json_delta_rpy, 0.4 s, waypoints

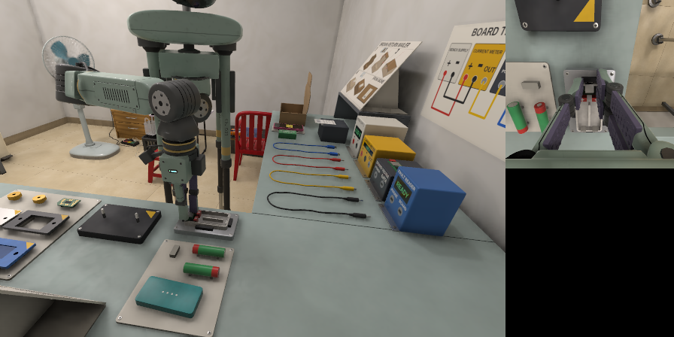R 696 -21 891, 0 0 -100, -94 33 0, 19. Base. Camera 1161 16 1241, -86 21 -47, 21 98 5

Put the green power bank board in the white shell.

{"arm": {"position": {"x": 0.5, "y": -0.7, "z": 6.1}, "rotation": {"roll": -0.2, "pitch": 0.0, "yaw": -0.1}}}
